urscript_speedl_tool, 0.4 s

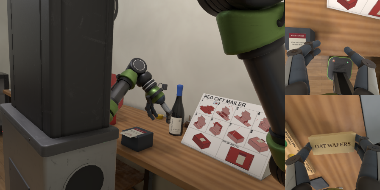R 737 355 433, 6 99 -10, -88 0 -48, 103, tips 0 -61 146, 12 60 147, -12 60 147. L 97 269 916, 32 90 31, 70 0 -72, 61, tips 0 39 146, 12 -39 147, -12 -39 146. Base. Camera 463, 1 19 98, 100 -7 0

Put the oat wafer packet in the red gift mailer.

speedl(in_tool([-0.263, -0.010, -0.021, 0.12, 0.06, -0.78]), a=5) # right
rq_move(76) # right
set_thumb([0.000, 0.000, 0.000]) # right
set_index([0.000, 0.000, 0.000]) # right
set_middle([0.000, 0.000, 0.000]) # right
speedl(in_tool([0.000, -0.001, 0.000, 0.00, 0.00, 0.00]), a=5) # left
rq_move(133) # left
set_thumb([0.000, 0.000, 0.000]) # left
set_index([0.000, 0.000, 0.000]) # left
set_middle([0.000, 0.000, 0.000]) # left
set_base([0.000, 0.000, 0.000])
